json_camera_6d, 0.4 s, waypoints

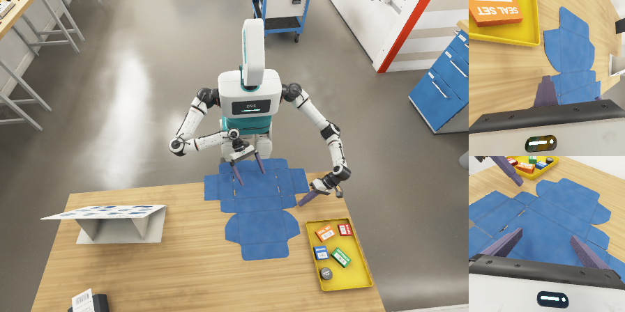R 98 116 1236, 39 90 20, -86 43 -26, 128. L 342 245 1171, -59 65 48, -76 -23 -61, 0. Base. Camera 1960, -2 -54 -84
{"right": {"position": [0.098, 0.116, 1.236], "rotation": [0.320, 0.069, -0.945, -0.863, 0.434, -0.260], "gripper": 0.128}, "left": {"position": [0.342, 0.245, 1.171], "rotation": [0.285, 0.720, -0.633, -0.759, -0.235, -0.608], "gripper": 0.000}, "base": [0.000, 0.000, 0.000]}

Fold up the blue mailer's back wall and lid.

{"right": {"position": [0.146, 0.117, 1.279], "rotation": [0.278, -0.100, -0.955, -0.827, 0.481, -0.291], "gripper": 0.128}, "left": {"position": [0.338, 0.268, 1.169], "rotation": [0.315, 0.784, -0.535, -0.553, -0.307, -0.775], "gripper": 0.000}, "base": [0.000, 0.000, 0.000]}
